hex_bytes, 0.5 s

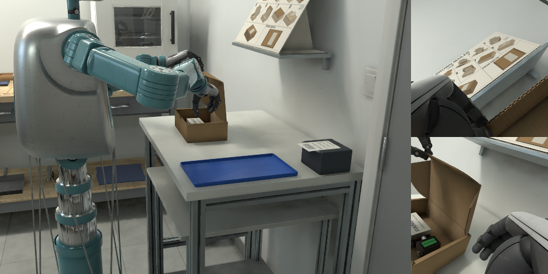R -2 373 1473, -14 91 40, 79 -14 60, 38, tips 15 20 124, 21 73 126, 4 74 125. L -17 278 1739, 84 54 4, -54 84 -9, 0, tips 14 -37 124, 18 -50 125, 4 -50 124. Base. Camera 1442, 0 30 95, 100 -1 0

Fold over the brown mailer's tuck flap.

80080080080080080099C80080080080080080080080080081094988170D7F07DAEE27F08FA8448187338337F977181D800800800
